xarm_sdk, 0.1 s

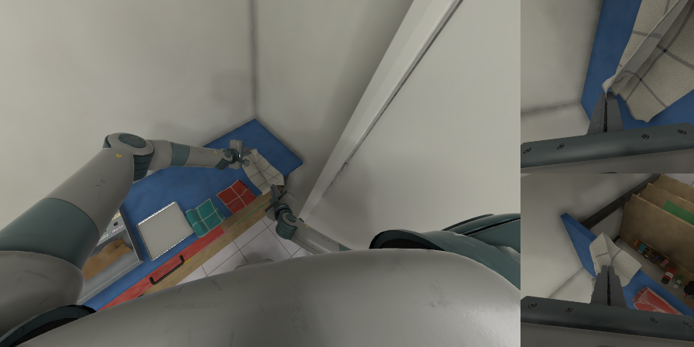R 501 -161 830, 85 -6 -52, -31 75 -59, 2. L 743 -91 841, 59 -53 -61, -59 23 -77, 2. Base. Head -12 58. Camera 122 -15 1607, 51 -11 -85, -21 -98 0
right.set_servo_cartesian([500.6, -161.4, 830.2, -131.4, 38.5, -122.6])
right.set_gripper_position(12)
left.set_servo_cartesian([743.2, -90.6, 840.9, -128.1, -10.4, -123.9])
left.set_gripper_position(13)
base.move(0.0, 0.0, 0.0)
head.move(-12.0, 58.1)

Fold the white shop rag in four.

right.set_servo_cartesian([492.5, -145.9, 819.3, -127.4, 36.3, -115.2])
right.set_gripper_position(0)
left.set_servo_cartesian([735.1, -72.6, 828.3, -126.7, -8.7, -125.6])
left.set_gripper_position(0)
base.move(-0.1, 0.1, 0.0)
